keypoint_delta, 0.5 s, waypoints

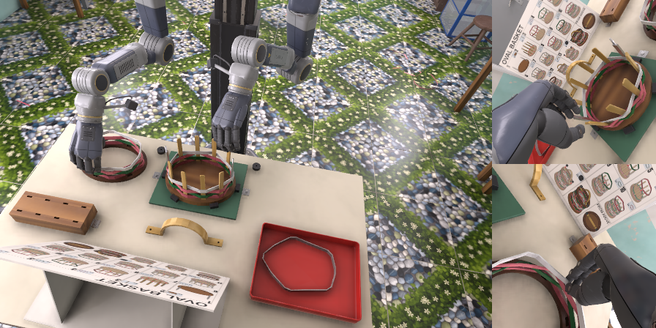R -364 754 581, -18 98 -2, 11 0 -99, 0, tips 15 41 124, 21 53 126, 4 52 126, -13 47 121, -28 49 109. L 2 653 609, 17 98 -11, 54 0 84, 18, tips 15 -31 124, 21 -63 125, 4 -63 125, -13 -64 121, -28 -65 110. Base. Camera 813, 6 77 63, 100 -7 0

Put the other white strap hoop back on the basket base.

R500431500t502516494i499490496m500495497r500500500l500500500 L500500500498500496503500503t500500500m500500500l500500500 B500500500
